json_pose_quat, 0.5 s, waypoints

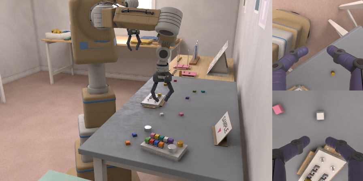R 287 -305 916, 0 0 -100, -99 15 0, 26, tips 0 -21 146, 0 21 147. L 306 320 1062, 0 1 -100, 94 33 0, 32, tips 0 24 147, 0 -24 147. Base. Camera -132 -1377 1378, 24 91 -34, 97 -26 -1
{"right": {"position": [0.287, -0.305, 0.916], "rotation": [0.002, -0.651, 0.759, 0.000], "gripper": 0.026, "thumb": [0.000, -0.021, 0.146], "index": [0.000, 0.021, 0.147]}, "left": {"position": [0.306, 0.320, 1.062], "rotation": [0.002, -0.579, -0.816, -0.002], "gripper": 0.032, "thumb": [0.000, 0.024, 0.147], "index": [0.000, -0.024, 0.147]}, "base": [0.000, 0.000, 0.000]}

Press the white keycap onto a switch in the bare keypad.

{"right": {"position": [0.277, -0.335, 0.902], "rotation": [-0.002, -0.684, 0.730, -0.001], "thumb": [0.000, -0.022, 0.146]}}
